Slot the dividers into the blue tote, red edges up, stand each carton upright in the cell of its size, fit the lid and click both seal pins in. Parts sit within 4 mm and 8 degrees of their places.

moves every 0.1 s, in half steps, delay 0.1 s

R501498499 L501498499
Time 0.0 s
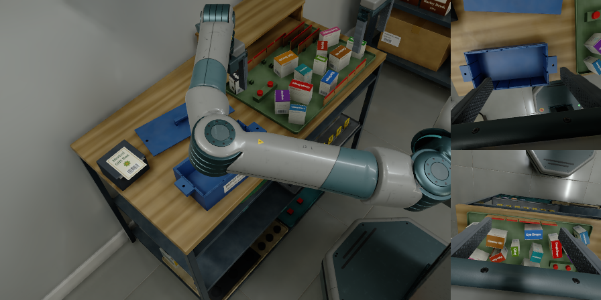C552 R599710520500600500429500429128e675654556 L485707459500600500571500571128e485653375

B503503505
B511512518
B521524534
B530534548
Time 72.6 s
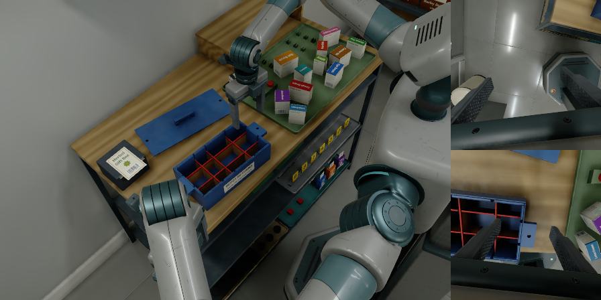C552 R503743478499600500576501565093e563662542 L466707336500600500539500592128e494669262

R565498636501508499500e621508560
R568500636500508500500e625510553
R566500638500508500500e628514547
R566500638500508500500e625516539
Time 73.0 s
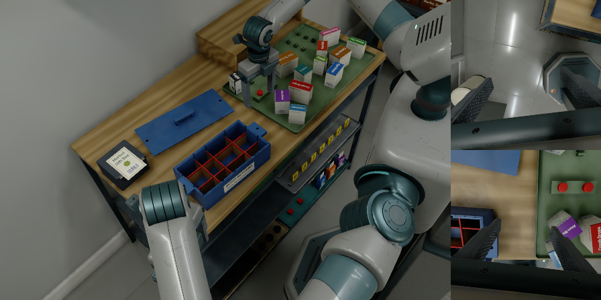C552 R513743500500600500579500561093e583664552 L465707336500600500539500592128e494669262

R565498636501508499500e616516531
R565498636501506499500e611514524
R566498635501506499500
R568500636500508500500
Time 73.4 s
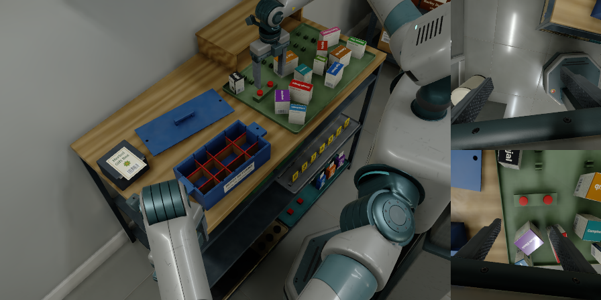C552 R523743522500600500581500558093e603666556 L466707336500600500539500592128e494669262

R566500635500508500500
R566502635500508500500
R565508633501508499500
R555522617e559518501
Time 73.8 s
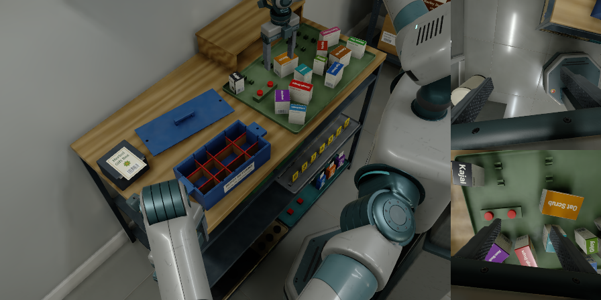C552 R533743544500600499584501555093e619670558 L466707336500600500539500592128e494669262

R542540585503504500500e538518500
R526544551e520510499
R514532524e506506500
Re500502500
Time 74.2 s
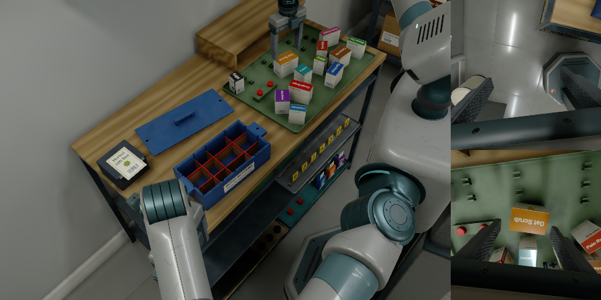C552 R539750558500600499585500553093e624673558 L466707336500600500539500592128e494670262

hold
hold
hold
hold
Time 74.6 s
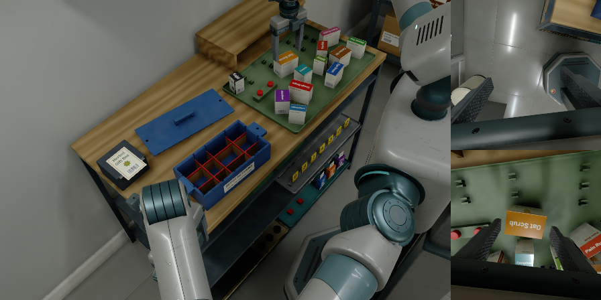C552 R539751559500600500585500553093e624673558 L466707336500600500539500592128e494669262

hold
hold
R500498497
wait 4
R500512500500502500497
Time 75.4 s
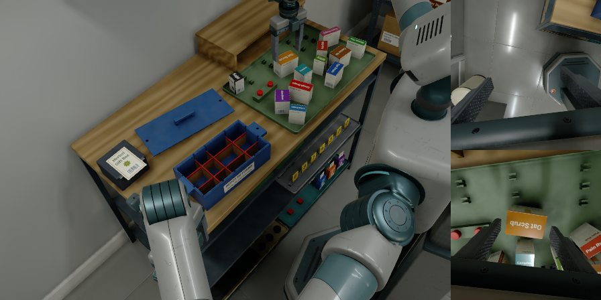C552 R539751558500600500585500553093e624672558 L466707336500600500539500592128e494669262

R500526500
R500538500500502500497
R500538500
R503528500499500501497
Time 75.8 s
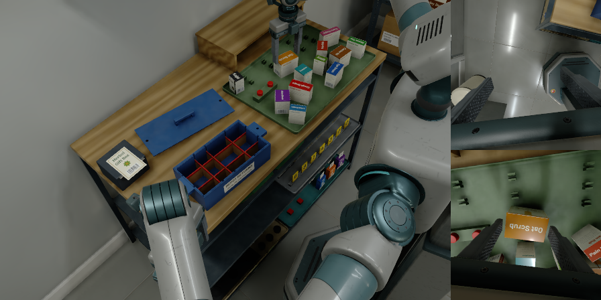C552 R539756558500600500585500552087e623674558 L466707336500600500539500592128e494669262

R503514500
R503504500500500500497
hold
R501498499500500500497
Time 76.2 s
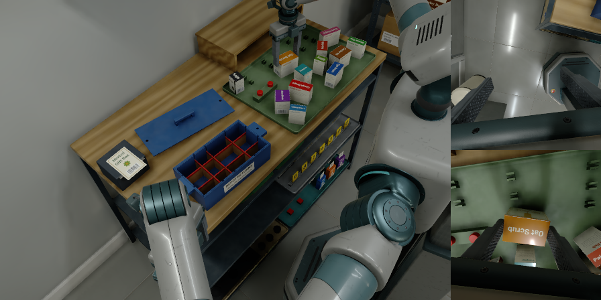C552 R539757559500600500585500552081e623675558 L466707336500600500539500592128e494669262

hold
R501498499500500500497
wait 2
R501494499
R501470499
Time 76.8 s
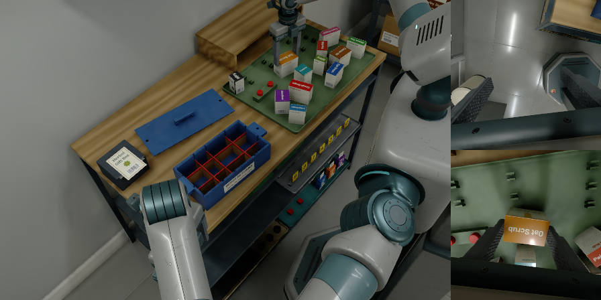C552 R539757558500600500585500552078e623675558 L466707336500600500539500592128e494669262

R501436499
R500398497
R495376490
R483380462500498500500
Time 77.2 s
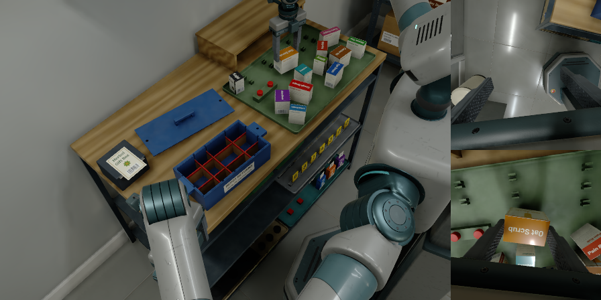C552 R539747558500600500585500552078e624671558 L466707336500600500539500592128e494669262

R468400432500496500500e462456497
R452434401500494500500
R443466382500494500500
R437486371500494500500
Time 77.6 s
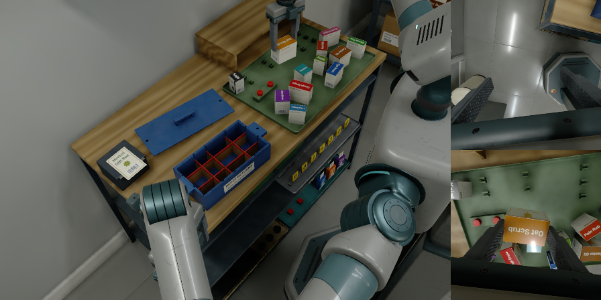C552 R533732548500600500584500554078e616665557 L466707336500600500539500592128e494669262

R434496368500494500500e402476491
R435498367500492500500e393474486
R435498367e392472482
R435498367499492501500
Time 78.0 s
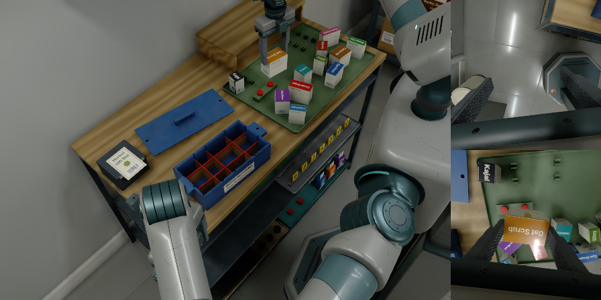C552 R523732527500600501582500557078e600661555 L466707336500600500539500592128e494669262

R435498367497492500500
R435498367497492500500
R435498367499494501500e376478454
R435498367499494501500
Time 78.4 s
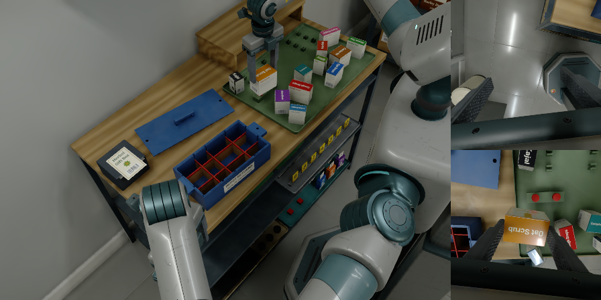C552 R512732505500600500580500560078e581658550 L465707336500600500539500592128e494669262

R435498367499494501500
R435498367500492500500
R434498368499492501500
R434498368499492501500
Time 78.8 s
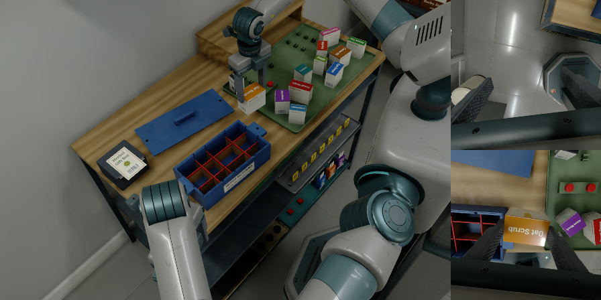C552 R501732484500600500578500563078e561655539 L465707336500600500539500592128e494669262

R435498369499494501500e388490412
R437498368499494501500
R438500372499494501500
R448508389499494501500
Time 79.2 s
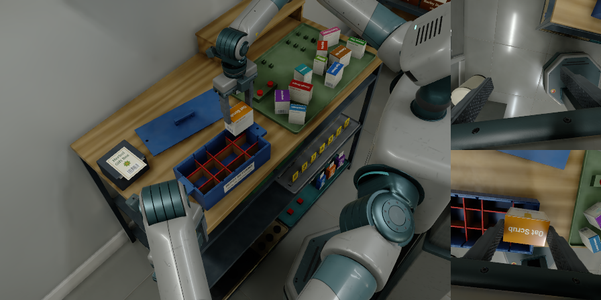C552 R490732462500600500575500566078e543654524 L465707336500600500539500592128e494669262

R461516415
R477516449
R489514476499498501500
R498508493
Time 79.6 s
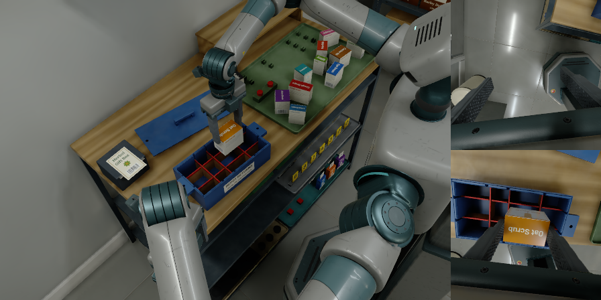C552 R484734449500600500574500567078e535655516 L465707336500600500539500592128e494669262

hold
hold
hold
hold
hold
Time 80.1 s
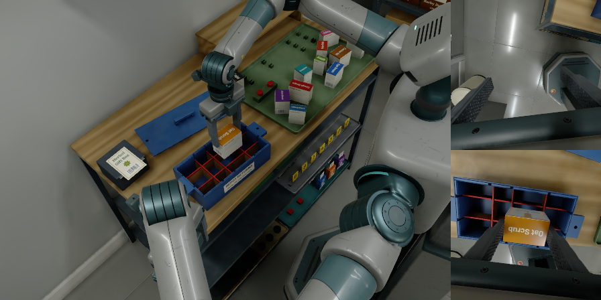C552 R483735448500600499573501568078e535656516 L465707336500600500539500592128e494669262

hold
R506498503
hold
hold
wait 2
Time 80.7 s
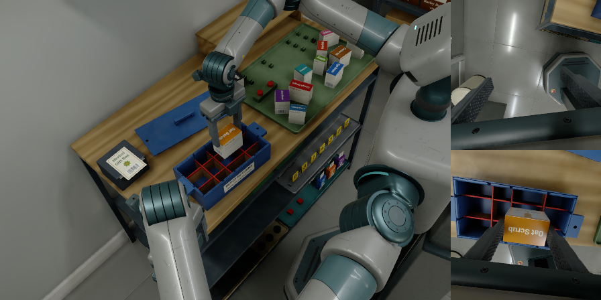C552 R484735448500600499573501568078e535656516 L465707336500600500539500592128e494669262

R501506501
R500518503
R502534504
R503542503
R503540500
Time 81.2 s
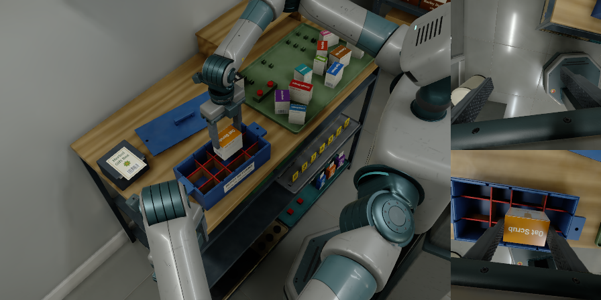C552 R484740449500600499573501568078e534659516 L465707336500600500539500592128e494669262

R503532500
R501524501
R501522501
R503534500
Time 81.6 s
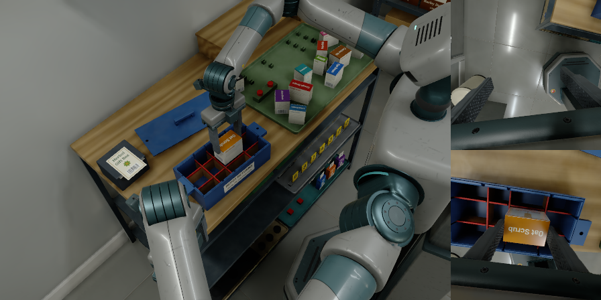C552 R483745449500600499573500568078e534662516 L465707336500600500539500592128e494669262

R503548500
R503562500
R504564501
R504550501
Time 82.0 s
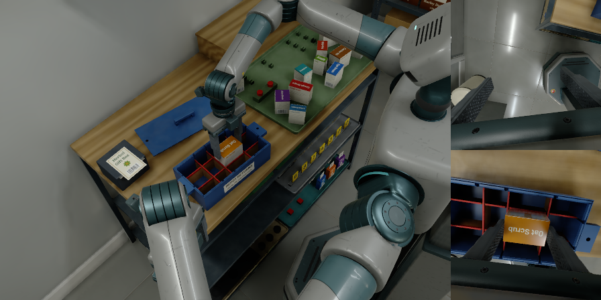C552 R484754449500600499573500568078e533667516 L465707336500600500539500592128e494669262

hold
hold
hold
hold
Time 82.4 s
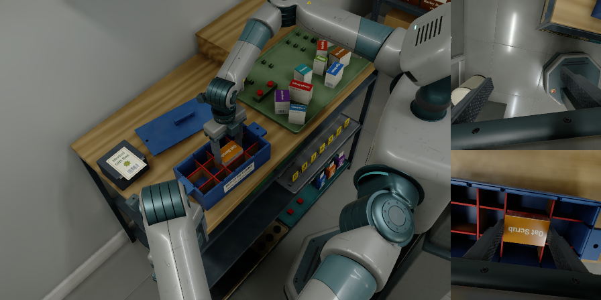C552 R484757449500600499573501568078e532670516 L465707336500600500539500592128e494669262

hold
R503500500500500500509
hold
hold
R501498501
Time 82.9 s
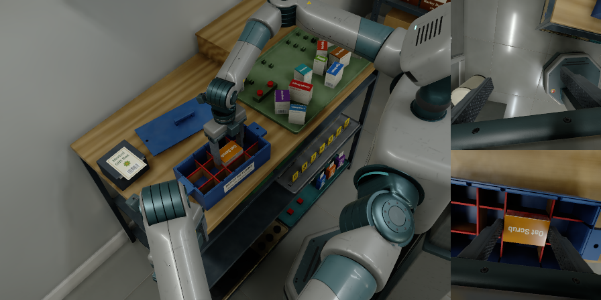C552 R484758449500600499573500568087e532670516 L465707336500600500539500592128e494669262

R501482501
R501458501e501470496
R510432512500496500500
R525416532500486500500
R546424556500474500497
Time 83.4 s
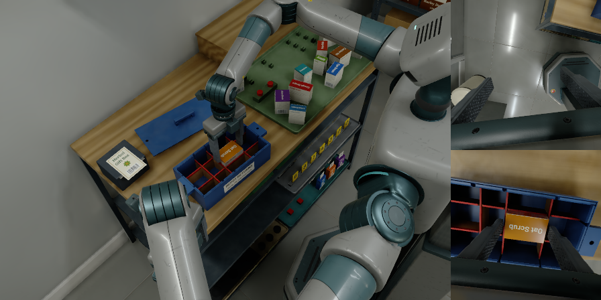C552 R484751450500600500573500569087e534664518 L465707336500600500539500592128e494669262

R565450580500462500500
R577476596500456500497
R582492603500454500500
R583496604500452500497
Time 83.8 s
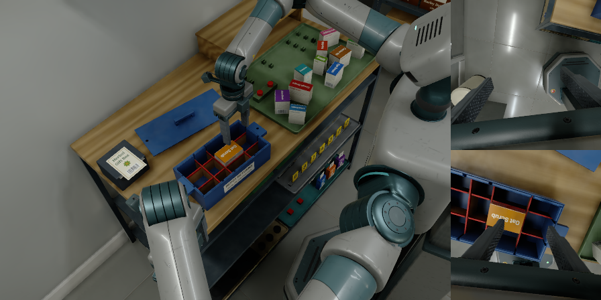C552 R494743462499600500557501582081e547661531 L466707336500600500539500592128e494669262

R583498604501452499500e603504577
R583498604501452499497e608506572
R583498604501452499500e612510568
R583500604499450499497e619512563
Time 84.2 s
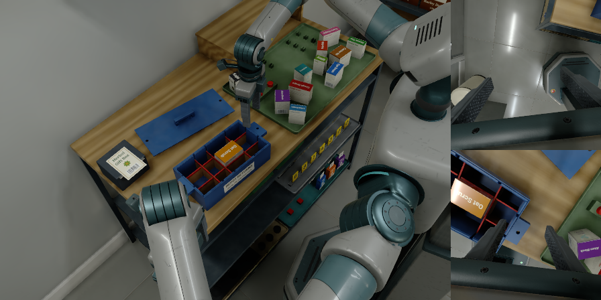C552 R506743479499600500533500594075e565662543 L465707336500600500539500592128e494669262

R585500606499450499500
R585500606500450500497
R583498604501452499500
R585498603501452499497
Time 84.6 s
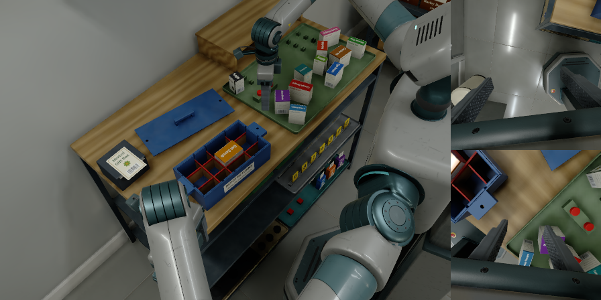C552 R519743496500600499506501600069e586665553 L465707336500600500539500592128e494669262

R583498604501452499500e630514530
R583500604500452500500
R583500604500450500500
R583500604500450500500
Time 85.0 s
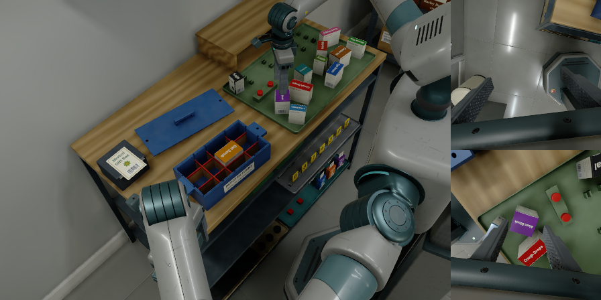C552 R532743513500600499479501598066e608668557 L466707336500600500539500592128e494669262

R583500604501450499500
R583502604501452499500
R583510602501452499500
R573524589500458500500
